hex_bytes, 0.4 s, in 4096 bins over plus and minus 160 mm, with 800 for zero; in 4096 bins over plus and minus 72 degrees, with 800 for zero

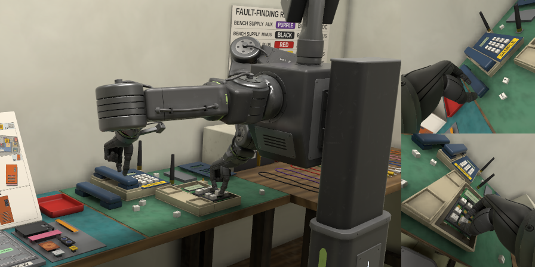R 77 477 1471, 0 100 0, -67 0 75, 2, tips 13 29 104, 13 50 105, 5 37 57, -8 34 51, -18 33 46. L -195 409 1399, 0 100 0, 56 0 -83, 12, tips 12 -22 105, 13 -57 106, 5 -36 62, -9 -34 55, -19 -34 49. Base. Camera 526, 1 21 98, 100 -5 0

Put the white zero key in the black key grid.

80180680980680B802FF68008008008008008008008008008008008008008008008037FA801800800800D88800800800800800800800800800800800800800800800800800800
